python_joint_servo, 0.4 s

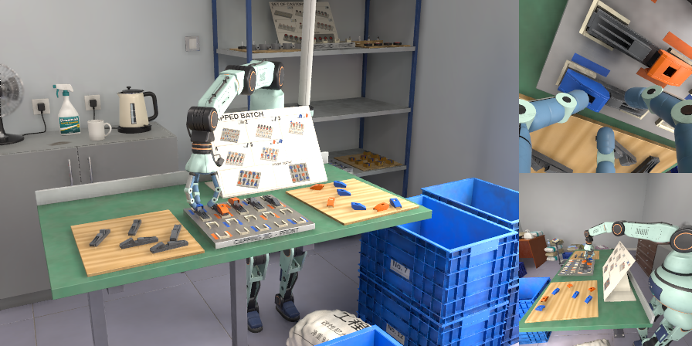R joints 41 77 28 3 62 -42, 551 -497 60, 11 -11 -99, 99 1 11, 40, tips 0 -26 145, 25 14 147, -25 15 147. Torso joints 311. Base. Camera 1991 -950 603, -87 39 -29, 42 91 -1
arm.servo_j([0.717, 1.342, 0.491, 0.050, 1.090, -0.736])
arm.gripper.move(0.040)
arm.move_thumb(0.000, -0.026, 0.145)
arm.move_index(0.025, 0.014, 0.147)
arm.move_middle(-0.025, 0.015, 0.147)
torso.move(0.311)
base.move(0.000, 0.000, 0.000)

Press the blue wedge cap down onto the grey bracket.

arm.servo_j([0.717, 1.362, 0.462, 0.060, 1.095, -0.740])
arm.gripper.move(0.044)
arm.move_thumb(0.000, -0.034, 0.151)
arm.move_middle(-0.026, 0.014, 0.146)
